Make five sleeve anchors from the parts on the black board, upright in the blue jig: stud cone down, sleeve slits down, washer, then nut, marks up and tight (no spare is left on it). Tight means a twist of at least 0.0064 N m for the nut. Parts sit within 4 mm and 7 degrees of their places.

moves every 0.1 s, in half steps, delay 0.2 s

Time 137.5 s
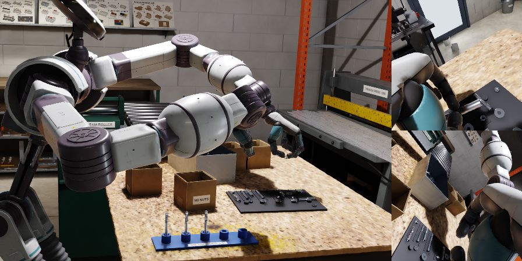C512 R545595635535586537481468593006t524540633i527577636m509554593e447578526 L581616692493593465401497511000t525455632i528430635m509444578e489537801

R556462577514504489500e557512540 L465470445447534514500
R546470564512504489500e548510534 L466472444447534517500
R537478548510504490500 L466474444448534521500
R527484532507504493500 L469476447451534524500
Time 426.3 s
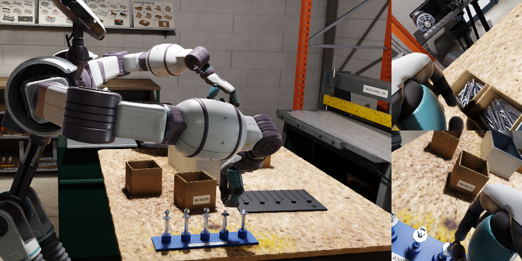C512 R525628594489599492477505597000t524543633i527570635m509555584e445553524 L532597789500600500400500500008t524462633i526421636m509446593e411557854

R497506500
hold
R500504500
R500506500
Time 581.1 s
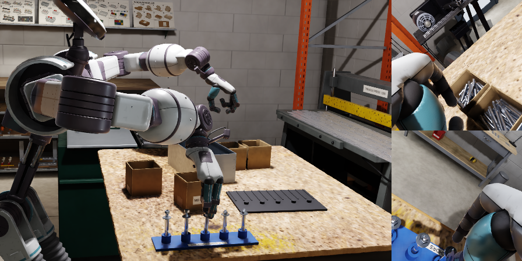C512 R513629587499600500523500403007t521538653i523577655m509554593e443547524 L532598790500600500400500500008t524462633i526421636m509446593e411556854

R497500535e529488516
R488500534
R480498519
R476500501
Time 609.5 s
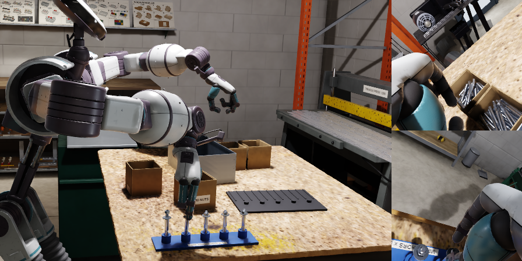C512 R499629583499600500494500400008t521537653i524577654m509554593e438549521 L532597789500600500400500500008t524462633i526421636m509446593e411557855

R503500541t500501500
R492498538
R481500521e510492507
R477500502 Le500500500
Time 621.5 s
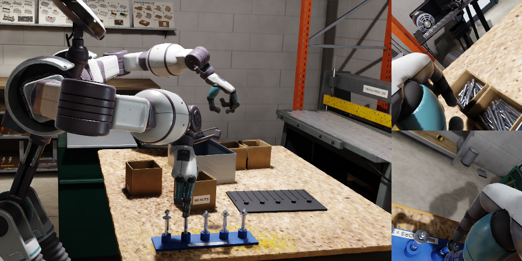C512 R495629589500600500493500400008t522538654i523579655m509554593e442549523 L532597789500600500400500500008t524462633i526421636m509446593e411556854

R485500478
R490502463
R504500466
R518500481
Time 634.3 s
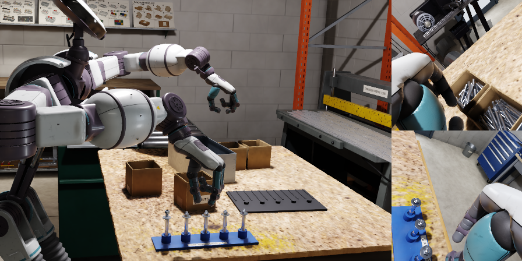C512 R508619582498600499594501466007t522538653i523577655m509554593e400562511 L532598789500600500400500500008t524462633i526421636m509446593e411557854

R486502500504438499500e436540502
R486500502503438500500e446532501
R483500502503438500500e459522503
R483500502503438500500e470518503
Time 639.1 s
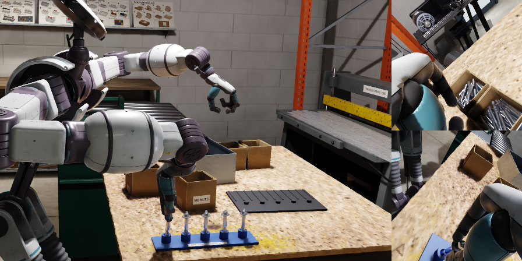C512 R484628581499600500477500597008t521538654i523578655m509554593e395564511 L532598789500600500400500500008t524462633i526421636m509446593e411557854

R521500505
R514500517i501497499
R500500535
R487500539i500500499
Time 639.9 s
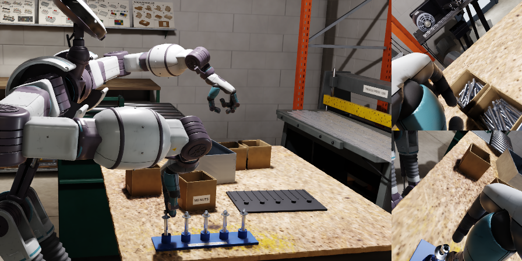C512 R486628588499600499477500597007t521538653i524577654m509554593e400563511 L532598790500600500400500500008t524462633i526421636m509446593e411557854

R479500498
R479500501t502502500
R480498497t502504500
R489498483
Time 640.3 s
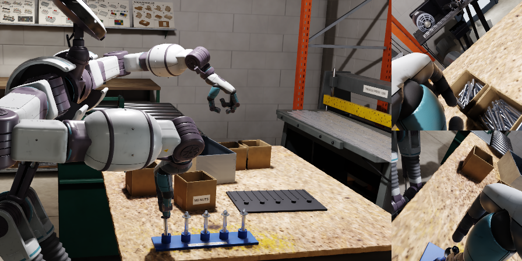C512 R481628586499600500477500597009t521536653i524577655m509554593e394564511 L532598789500600500400500500008t524462633i526421636m509446593e411557854

R503500465
R514502462t500499500
R523502478
R524500497
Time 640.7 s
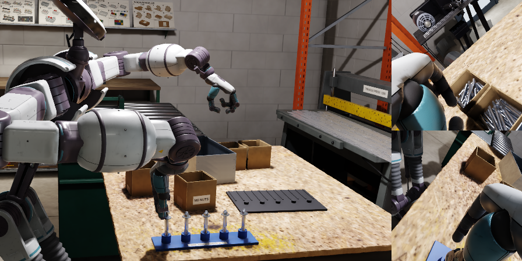C512 R481628580499600500477500597006t522540653i524577655m509554593e391565511 L532597789500600500400500500008t524462633i526421636m509446593e411557855

R520500509
R517500509i499500500
R518500502
R518500499
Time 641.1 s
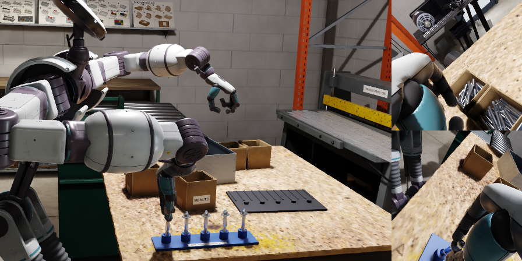C512 R485628581499600500477500597008t522539653i524579655m509554593e396564511 L532598790500600500400500500008t524462633i526421636m509446593e411557854

R520502503i500497500
R515502508i500497500
R508500506
Ri500500499
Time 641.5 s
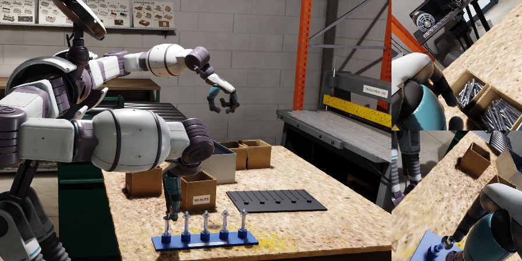C512 R489628581499600500477500597007t522539653i523577655m509554593e400563511 L532598789500600500400500500008t524462633i526421636m509446593e411557854

Ri500501500
Ri500501500
hold
R500500506
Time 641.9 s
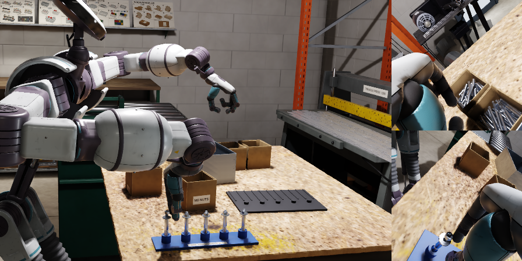C512 R489628582499600500477500597007t522539653i523577655m509554593e400563511 L532597789500600500400500500008t524462633i526421636m509446593e411557854

R494500525
R489500538
R482500528
R478500509
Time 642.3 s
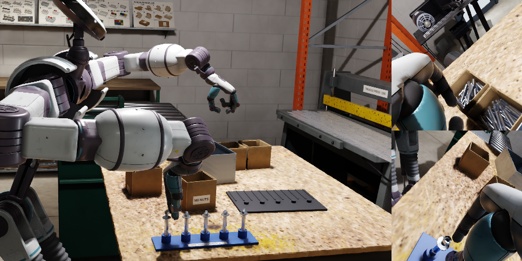C512 R488628586499600500477500597007t522539653i524577655m509554593e401562511 L532598789500600500400500500008t524462633i526421636m509446593e411557854

R478500491
R479500487
R479500495
R477500502t501502500
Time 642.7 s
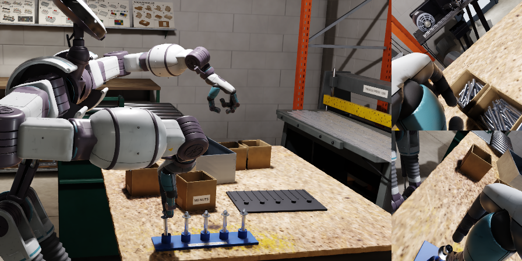C512 R483628586499600500477500597008t521537653i524577655m509554593e397564511 L532598789500600500400500500008t524462633i526421636m509446593e411557854

R479500498e476512501
R485500487t501504500e477512502
R498500469e483510502
R513498461t500500499e496502501
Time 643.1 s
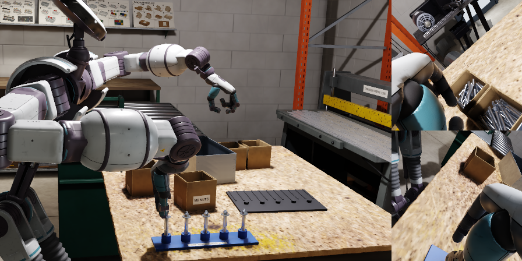C512 R479628585499600500477500597007t522539653i524577655m509554593e392566511 L532598790500600500400500500008t524462633i526421636m509446593e411557854

R521502472t500499500
R526502492
R522500506
R518498510
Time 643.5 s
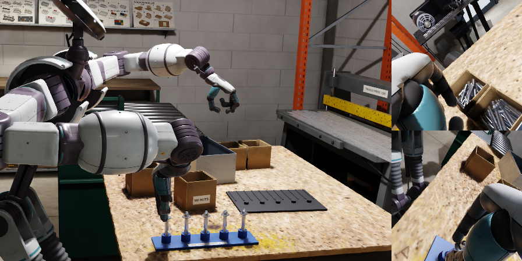C512 R483628579499600500477499597007t522539653i524577655m509554593e393565511 L532597789500600500400500500008t524462633i526421636m509446593e411557854

R515498505
R518500499
R521502502
R518502513i500496499
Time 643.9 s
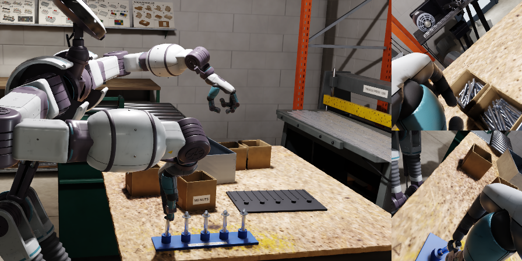C512 R486628581499600500477500597008t522539653i523580655m509554593e397564511 L532597790500600500400500500008t524462633i526421636m509446593e411557854

R505502531
R492500541i500499500
R482498528i500501500
R477498508
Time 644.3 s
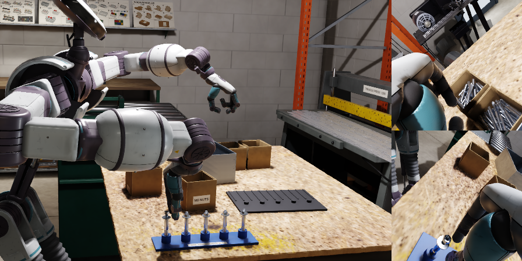C512 R488628586499600500477500597007t522538654i524577655m509554593e401562511 L532598789500600500400500500008t524462633i526421636m509446593e411557854

R476500492
R481502488
R479502495
R477500502
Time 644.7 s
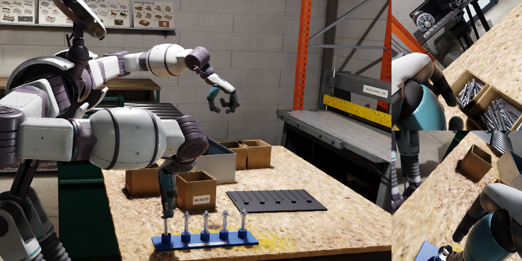C512 R483628586499600500477500597009t520537654i524578655m509554593e397564511 L532597789500600500400500500008t524462633i526421636m509446593e411557854

R479498498t502503499
R485498487
R498500469
R511502462t499500500
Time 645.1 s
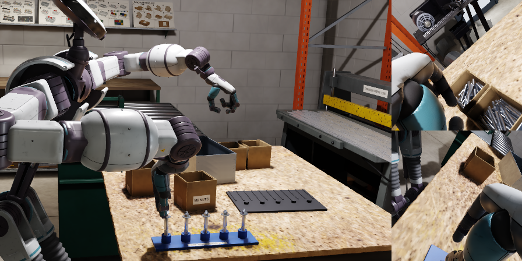C512 R479628585499600500477500597007t522539653i524578655m509554593e392565511 L532598790500600500400500500008t524462633i526421636m509446593e411557854

R521502472t499499500
R524500491
R522500506
R518500510
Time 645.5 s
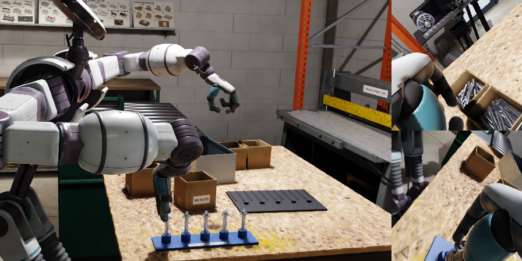C512 R483628579499600500477499597007t521539653i524578655m509554593e393565511 L532597789500600500400500500008t524462633i526421636m509446593e411557854

R517500503
R518500499i500498500
R520500503
R518500513i500495499
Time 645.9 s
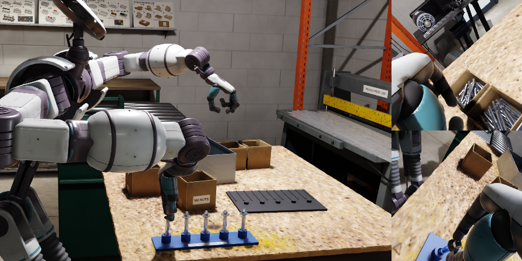C512 R486628581499600500477500597009t521539653i523581655m509554593e397563511 L532598790500600500400500500008t524462633i526421636m509446593e411557854

R505500531
R492500541i500499500
R482500528i500501500
R477500508
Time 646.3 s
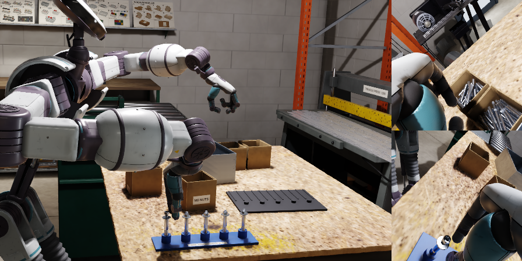C512 R488628586499600500477500597006t521539653i524576655m509554593e401562511 L532598789500600500400500500008t524462633i526421636m509446593e411557854

R476500492i500501500
R481500488
R480500494
R479500501t502502500
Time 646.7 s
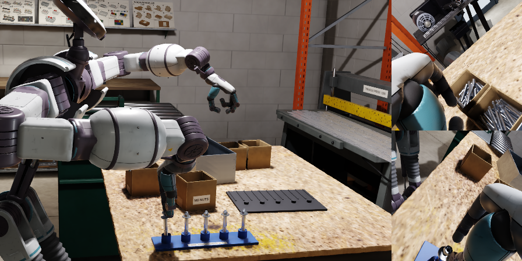C512 R483628586499600500477500597008t520537653i524577655m509554593e397564511 L532597789500600500400500500008t524462633i526421636m509446593e411557854

R477500499t503503500
R483500488e477512502
R498500469e484512501
R513500461t499500500
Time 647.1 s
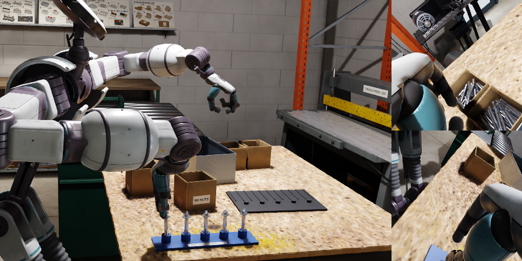C512 R479628585499600500477500597007t522539653i524577655m509554593e392565511 L532598790500600500400500500008t524462633i526421636m509446593e411557854

R521500472
R524500491
R522500506
R518500510
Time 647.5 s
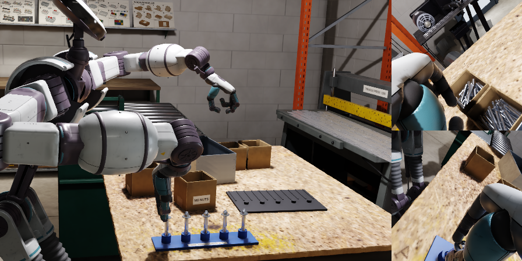C512 R483628579499600500477499597006t521539653i524577655m509554593e393565511 L532597789500600500400500500008t524462633i526421636m509446593e411557854

R518500505
R518500499
R520502503i500497500
R517502506
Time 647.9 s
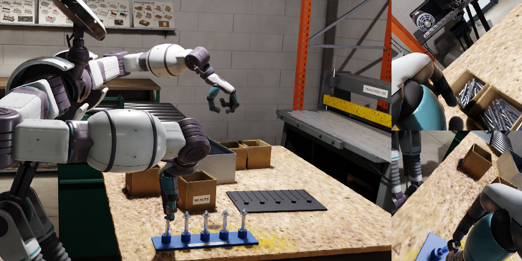C512 R486628581499600500477500597008t521539653i523580655m509554593e398564511 L532598790500600500400500500008t524462633i526421636m509446593e411557855

hold
R503500503
Ri500501500
hold
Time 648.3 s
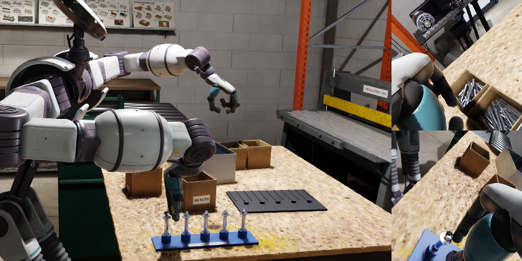C512 R489628582499600500477500597006t521539653i524577655m509554593e400563511 L532598789500600500400500500008t524462633i526421636m509446593e411557854

R500500500
R498500507
R495500524
R490500536
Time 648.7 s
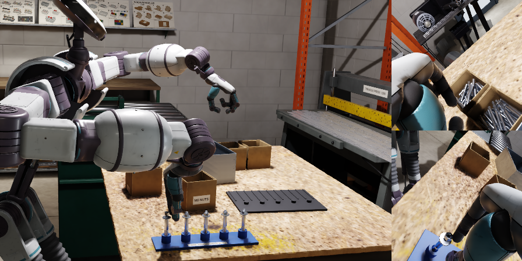C512 R489628582499600500477500597007t521539653i524578655m509554593e400563511 L532598789500600500400500500008t524462633i526421636m509446593e411557854

R482498528
R477498511
R478500494
R479500487
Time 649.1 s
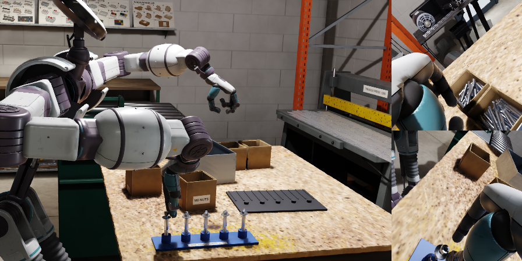C512 R486628588499600499477500597007t521539653i524578655m509554593e401563511 L532598790500600500400500500008t524462633i526421636m509446593e411557854

R479500492
R479500501t502502500
R480500499
R483500488t503504500
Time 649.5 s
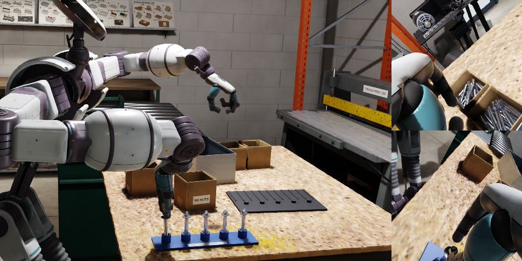C512 R481628586499600500477500597010t520536654i524578655m509554593e394565511 L532597789500600500400500500008t524462633i526421636m509446593e411557854

R497500470t501502500
R511502462
R521502472t499499500
R526500490
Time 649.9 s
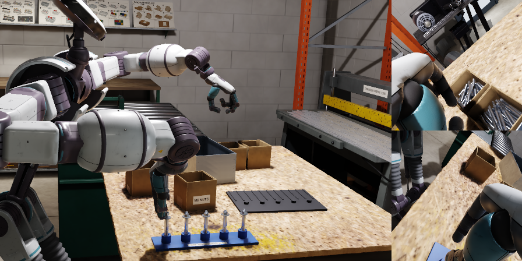C512 R480628581499600500477500597006t522540654i524578655m509554593e391566511 L532597790500600500400500500008t524462633i526421636m509446593e411557855

R522500506
R518500510
R517500503
R518500499i500498499
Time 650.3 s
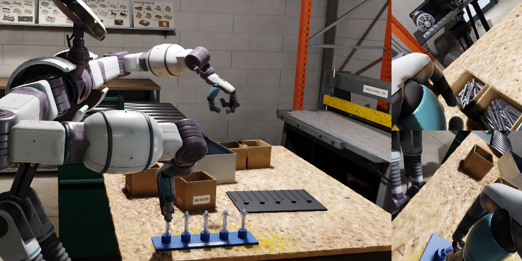C512 R485628581499600500477500597008t521539654i524579655m509554593e396564511 L532598789500600500400500500008t524462633i526421636m509446593e411557854

R520500503
R517500512i500496499
R505500531
R492500541
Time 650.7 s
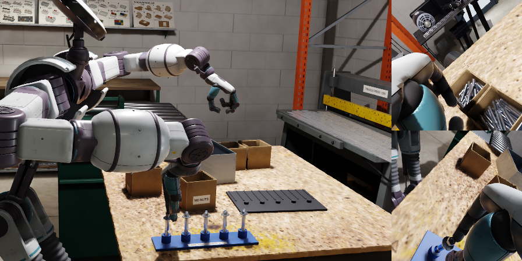C512 R488628582499600500477500597007t521539654i524577655m509554593e400563511 L532598789500600500400500500008t524462633i526421636m509446593e411557854

R481500529i500501500
R477500508
R479500492
R481500488
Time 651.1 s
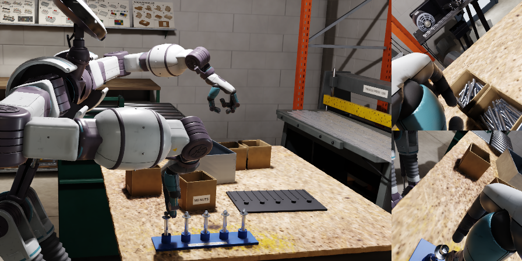C512 R486628588499600499477500597007t521539654i524577655m509554593e401563511 L532598790500600500400500500008t524462633i526421636m509446593e411557854

R479500495
R479500501t502502499
R479500498
R483500488t502504499
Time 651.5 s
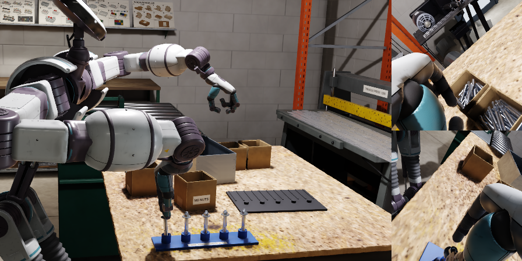C512 R481628586499600500477500597010t520536654i524577655m509554593e394564511 L532598789500600500400500500008t524462633i526421636m509446593e411557854

R497500470e483512502
R513500461t499500500
R522500471
R524498491
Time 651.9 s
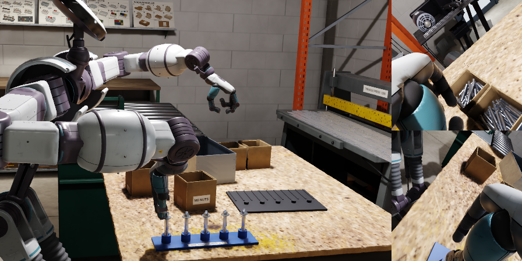C512 R480628582499600500477500597006t522540653i524577655m509554593e391566511 L532598790500600500400500500008t524462633i526421636m509446593e411557855

R521502508t500499500
R518500510
R517500503
R518500499i500498500
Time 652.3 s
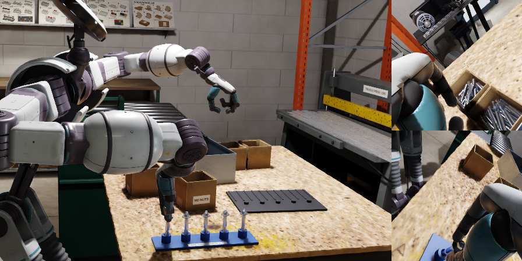C512 R484628581499600500477500597008t521539653i524579655m509554593e396565511 L532598789500600500400500500008t524462633i526421636m509446593e411558854

R520502503
R517502512
R505500531i500497499
R492500541i500499500
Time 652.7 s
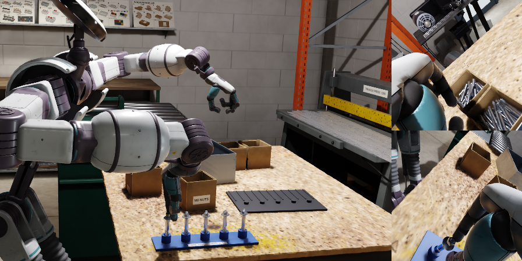C512 R488628581499600500477500597007t521539653i524578655m509554593e399564511 L532597789500600500400500500008t524462633i526421636m509446593e411558855

R481500529i500501500
R477500508
R479498492
R482500487
